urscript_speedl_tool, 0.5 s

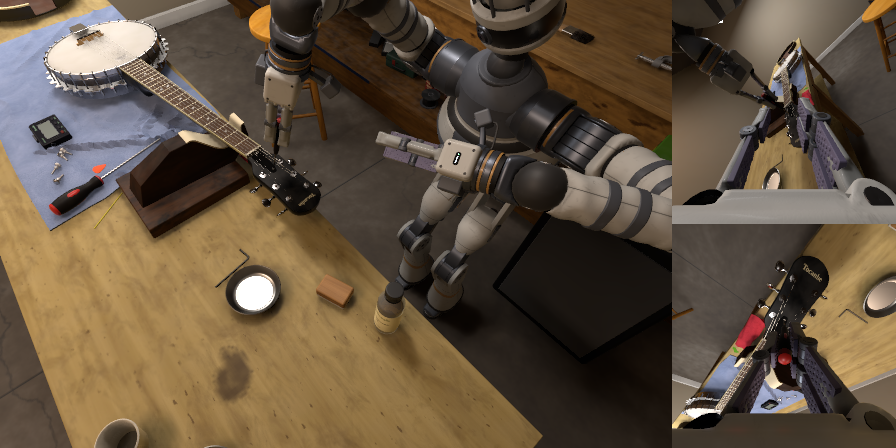R -104 483 553, -22 97 5, -19 1 -98, 13. L 93 453 488, -81 17 56, 47 75 46, 35. Camera 670, 0 81 58, 100 0 0

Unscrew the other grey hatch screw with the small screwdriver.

speedl(in_tool([0.000, 0.003, 0.000, 0.01, 0.00, 2.03]), a=5) # right
rq_move(255) # right
speedl(in_tool([0.000, 0.000, 0.000, 0.00, 0.00, 0.00]), a=5) # left
rq_move(181) # left
